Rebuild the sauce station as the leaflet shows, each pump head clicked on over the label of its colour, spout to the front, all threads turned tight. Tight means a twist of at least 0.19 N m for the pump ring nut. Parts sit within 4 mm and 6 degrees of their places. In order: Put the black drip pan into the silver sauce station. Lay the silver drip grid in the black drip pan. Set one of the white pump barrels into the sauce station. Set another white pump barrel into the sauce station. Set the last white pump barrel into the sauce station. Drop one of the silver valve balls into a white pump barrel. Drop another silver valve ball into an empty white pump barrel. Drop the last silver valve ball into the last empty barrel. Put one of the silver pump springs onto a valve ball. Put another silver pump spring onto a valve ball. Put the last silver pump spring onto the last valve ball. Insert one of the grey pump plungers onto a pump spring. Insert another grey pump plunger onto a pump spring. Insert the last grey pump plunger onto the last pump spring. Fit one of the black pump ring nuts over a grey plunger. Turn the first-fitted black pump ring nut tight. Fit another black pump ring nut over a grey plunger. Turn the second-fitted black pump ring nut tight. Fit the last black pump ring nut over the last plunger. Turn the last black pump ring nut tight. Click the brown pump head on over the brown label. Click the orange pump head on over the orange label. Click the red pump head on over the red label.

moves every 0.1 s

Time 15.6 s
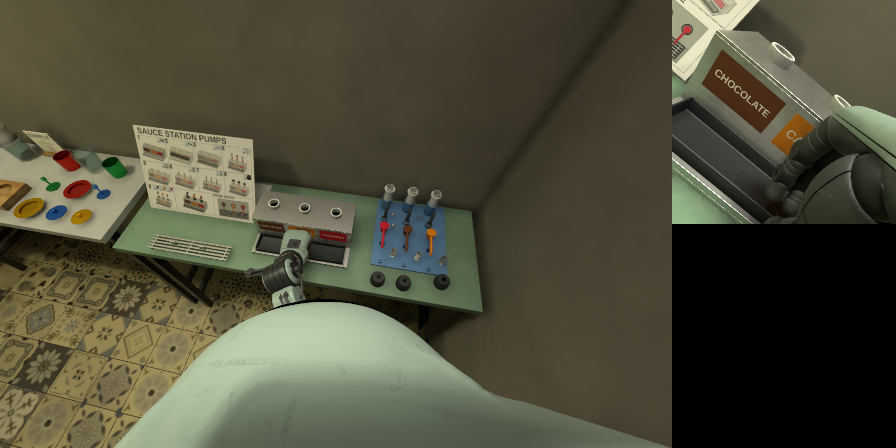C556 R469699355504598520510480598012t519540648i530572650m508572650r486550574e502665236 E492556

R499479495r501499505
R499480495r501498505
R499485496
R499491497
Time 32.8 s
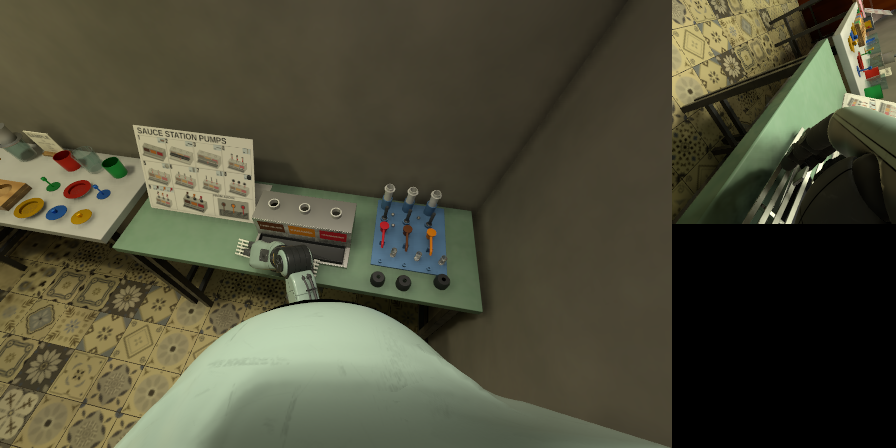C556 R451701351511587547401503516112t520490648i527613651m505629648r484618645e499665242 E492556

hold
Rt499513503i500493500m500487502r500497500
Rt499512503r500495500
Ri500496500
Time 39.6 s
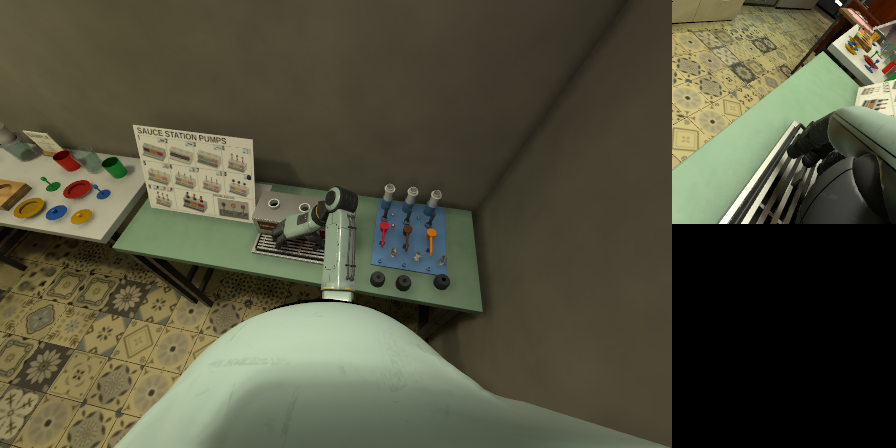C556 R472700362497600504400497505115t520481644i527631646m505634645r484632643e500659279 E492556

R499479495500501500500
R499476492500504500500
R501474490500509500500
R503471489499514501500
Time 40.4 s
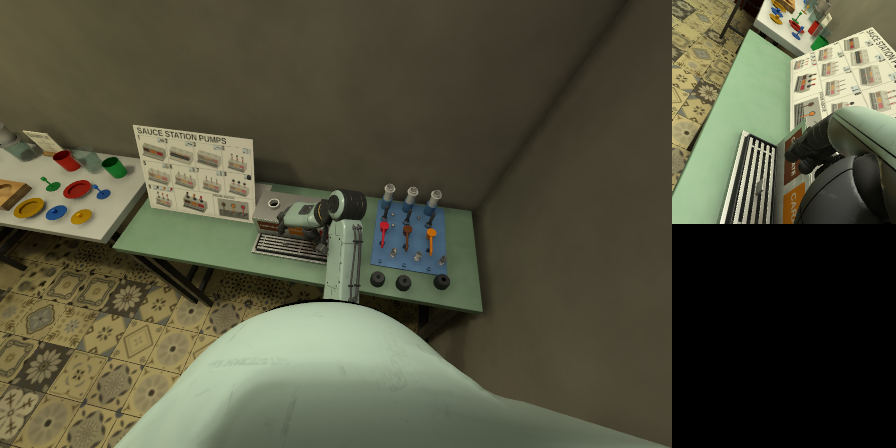C556 R475677356497600505411495545115t520487647i527626648m505625650r484625645e500662268 E492556

R516481500499529502500t500508501i500489501m500494500r500495500
R516482501500527502500t500506500i500494500m500495500r500496500
R513486500500523501500t500494499i500501500m500499500r500498500
R509490500500516501500t500504502i500496501m500495500
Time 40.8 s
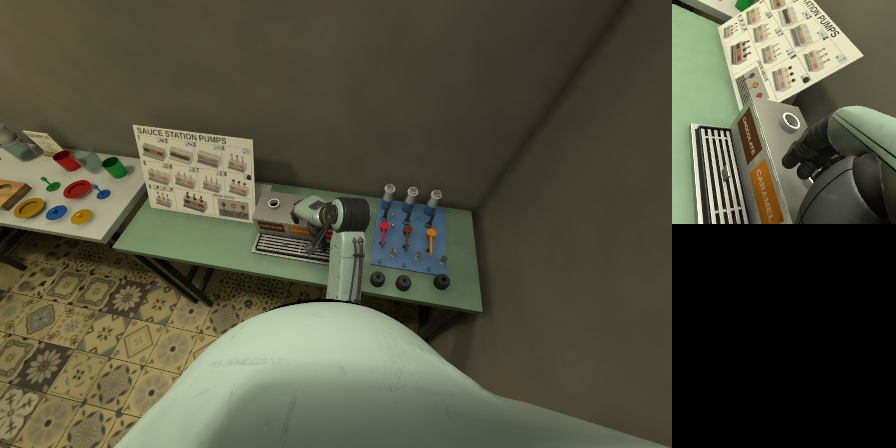C556 R482670356496600506437493577104t520494648i527617650m505617650r484618645e500663262 E492556

R505494500500509500500t500503500i500499500m500498500
Rm500499500
hold
hold
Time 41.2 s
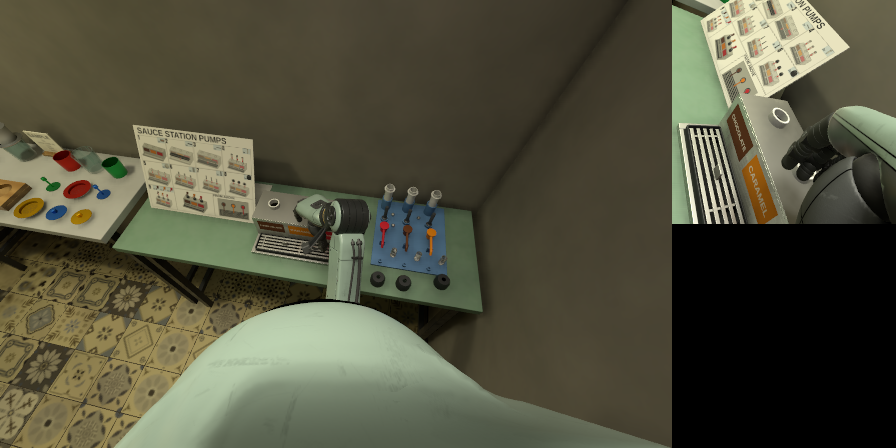C556 R483668356496600506443493582100t520497649i527616650m505616650r484617645e500664261 E492556

hold
Rt500499500m500499500
Rt500497500i498503500m500486499r500490500
Rt499494500i495506500m501453479r500459491
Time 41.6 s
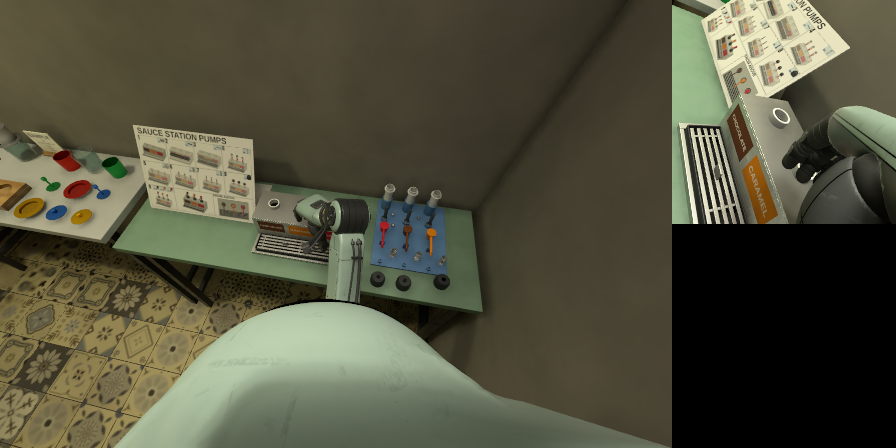C556 R483668356496600506443493582099t520495648i526618650m505607649r484611645e500664261 E492556

Rt500493499i494506499m502444457r501437464
Rt500494499i495503499m502456444r502446442
Rt500496499i497502499m502482461r502473447
hold
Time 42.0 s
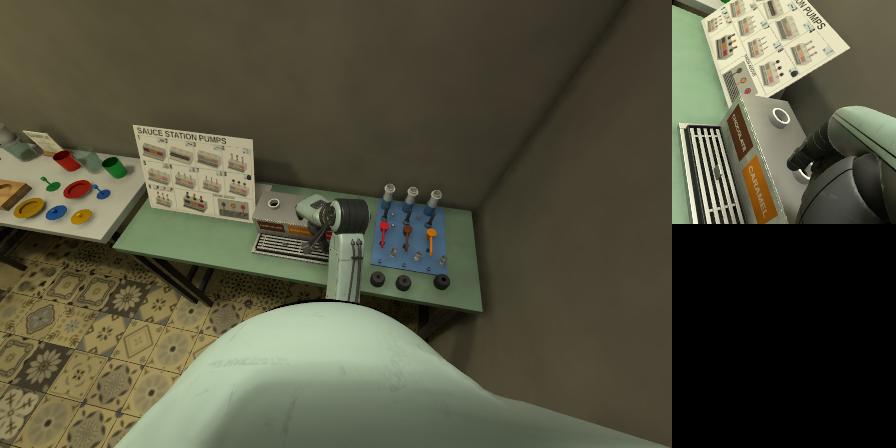C556 R483668356496600506443492582079t519488647i520619650m507553594r486548591e500664261 E492556

Rm500499495
Rr500500496
hold
hold
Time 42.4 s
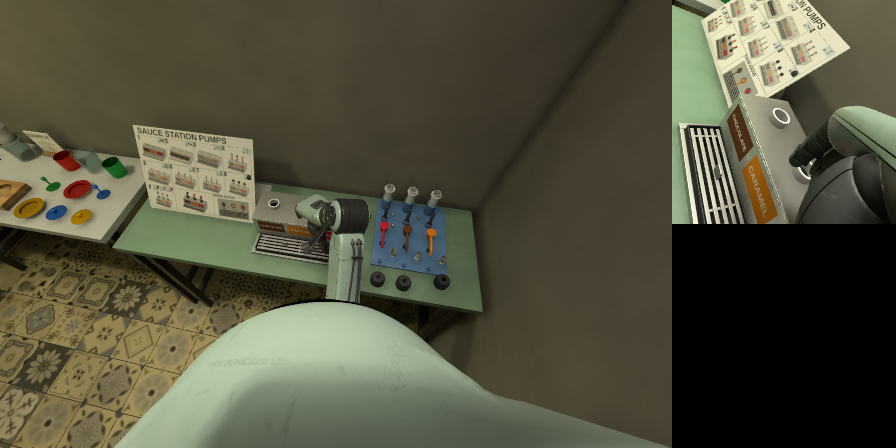C556 R483668356496600506443493582082t519487647i520625649m507552590r486548580e500664261 E492556

hold
hold
hold
hold
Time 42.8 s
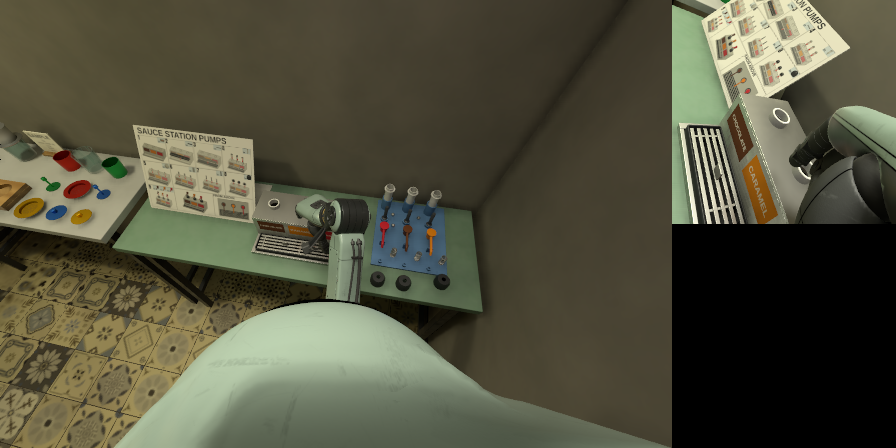C556 R483668356496600506443493582082t519487647i520625649m507552590r486548580e500664261 E492556

hold
hold
hold
hold
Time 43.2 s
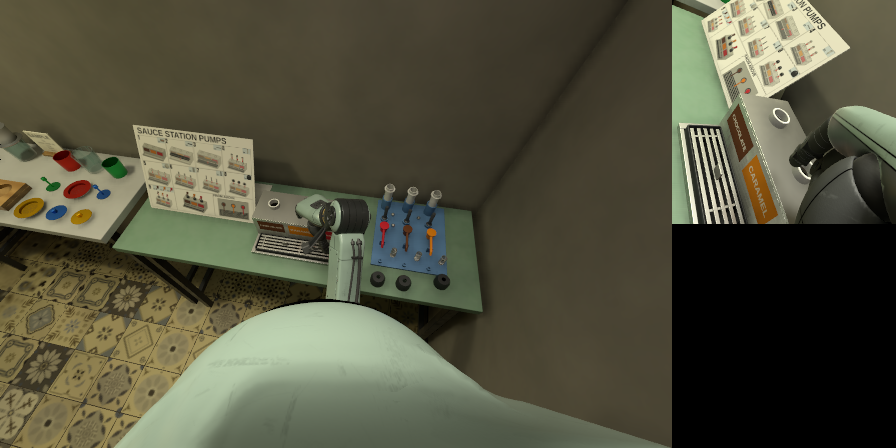C556 R483668356496600506443493582082t519487647i520625649m507552590r486548580e500664261 E492556

hold
hold
hold
hold
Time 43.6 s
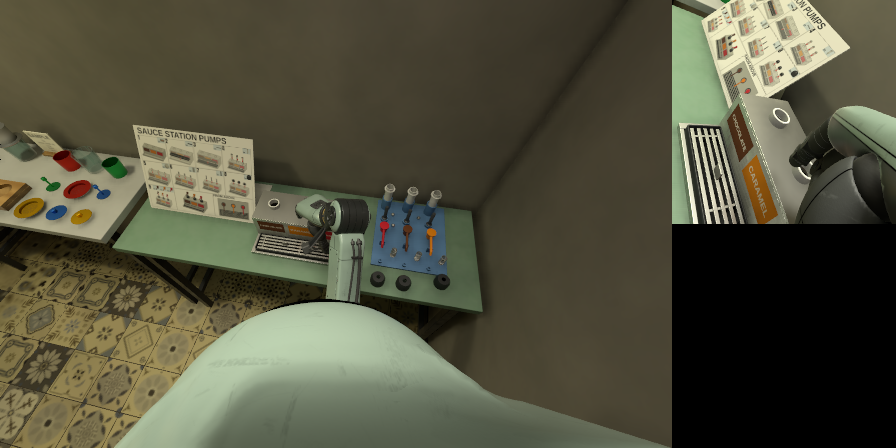C556 R483668356496600506443493582082t519487647i520625649m507552590r486548580e500664261 E492556

hold
hold
hold
hold
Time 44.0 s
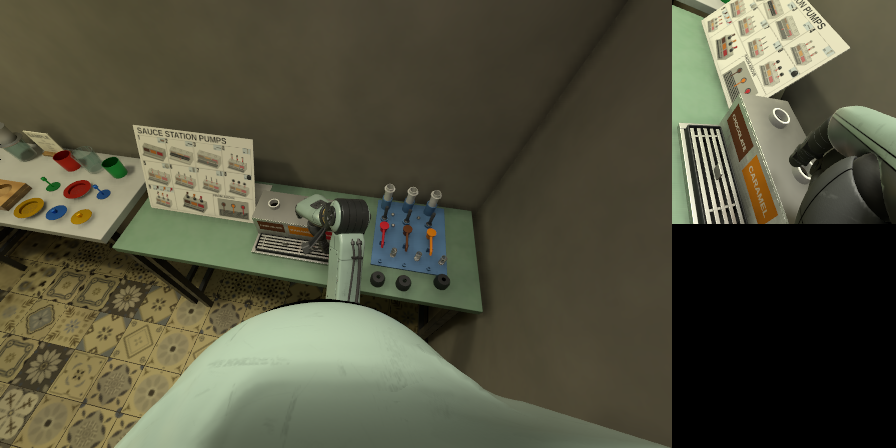C556 R483668356496600506443493582082t519487647i520625649m507552590r486548580e500664261 E492556

hold
hold
hold
hold
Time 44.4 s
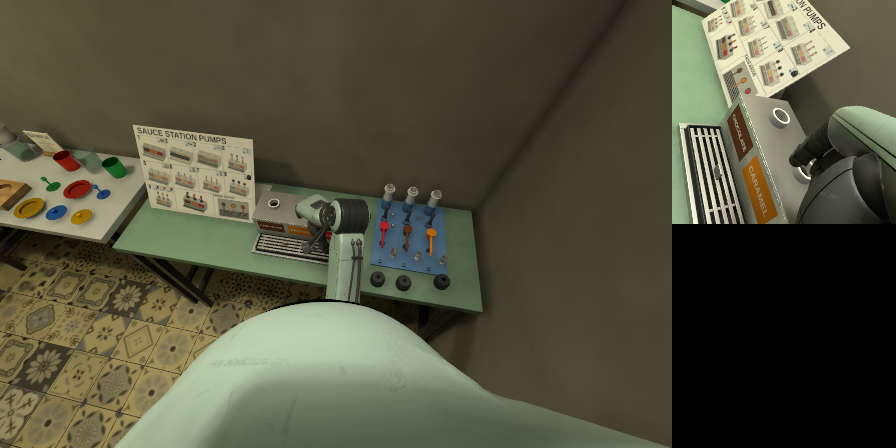C556 R483668356496600506443493582082t519487647i520625649m507552590r486548580e500664261 E492556

hold
hold
hold
hold
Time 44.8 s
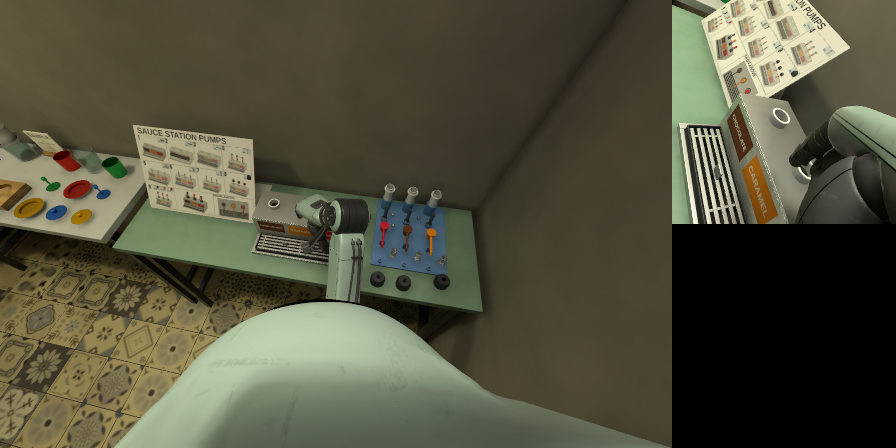C556 R483668356496600506443493582082t519487647i520625649m507552590r486548580e500664261 E492556

hold
hold
hold
hold
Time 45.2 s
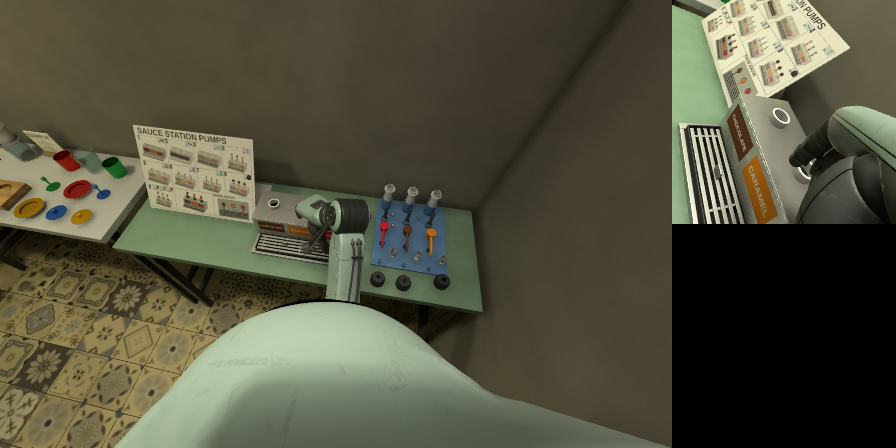C556 R483668356496600506443493582082t519487647i520625649m507552590r486548580e500664261 E492556

hold
hold
hold
hold
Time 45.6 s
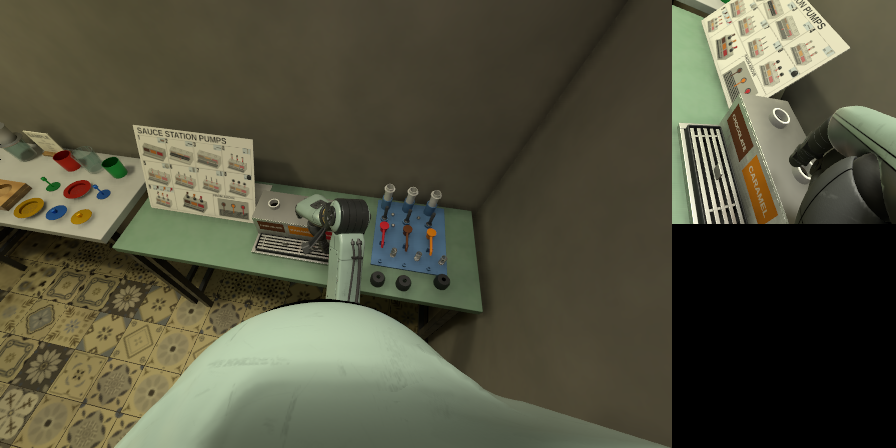C556 R483668356496600506443493582082t519487647i520625649m507552590r486548580e500664261 E492556

hold
hold
R508500506500506501500t501508502i500497501
R518501514500513502500t500511501i499494501
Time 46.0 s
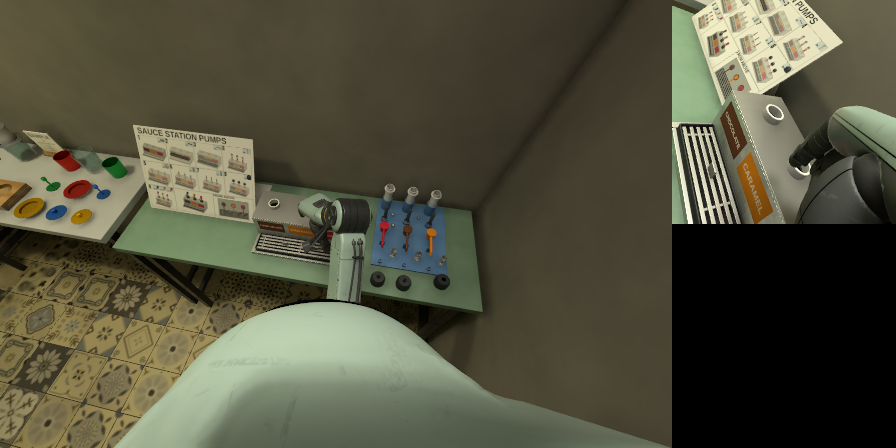C556 R486668358495600507449492585078t520491648i520623649m507552590r486548580e500664262 E492556

R528502521500520503500t500514501i500491501
R534503526500526504500t500512500i500490500
R538503528500529504500t500511500i500490500
R539503529500529504500t500510500i500490500
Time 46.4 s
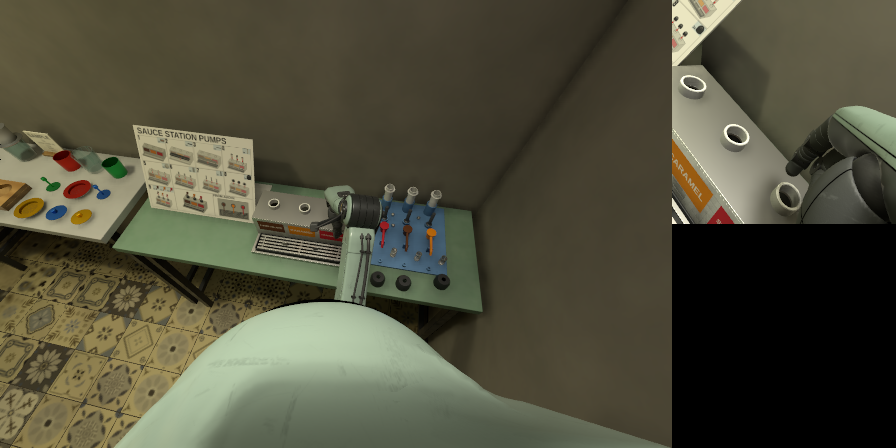C556 R501669370492599508486491599055t520507649i520610650m507552590r486548580e502663264 E492556

R539503530500529504500t500511500i500490500
R538503529500529503500t500511500i500489500
R539503529500530503500t500510500i500489500
R539503530501530503500t500502500i500489500
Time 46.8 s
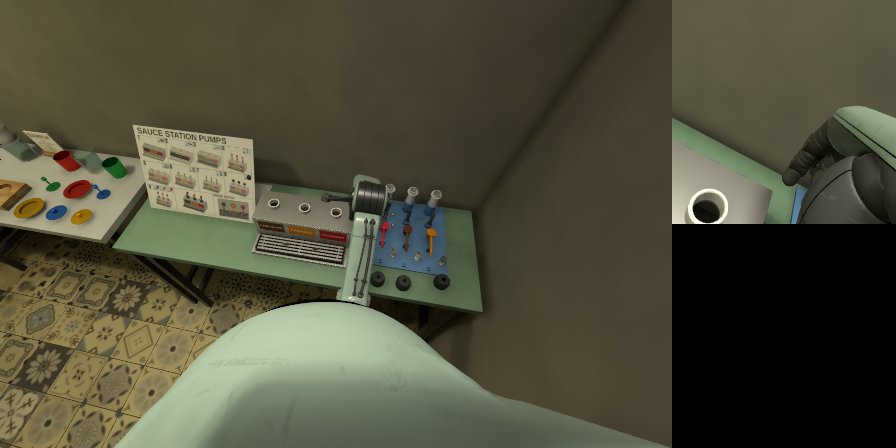C556 R518671383489599511530493595036t520519649i520596650m507552589r486548580e504661272 E492556

R539503530501530503500t500501500i500495500
R539503529500530503500t500502500i500496500
R538503529500529503500
R538502529500529503500t500500499
